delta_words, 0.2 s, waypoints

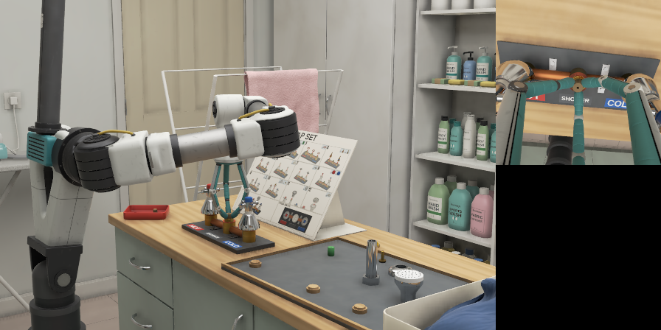R -56 483 1870, 0 100 0, 17 0 -99, 12, tips 0 -13 198, 10 6 199, -10 7 199. Base. Camera 1430, 0 18 98, 100 1 0

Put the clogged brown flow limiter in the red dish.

R up 14 away 1 close 12t500508497i488492495m511493496 B500500500
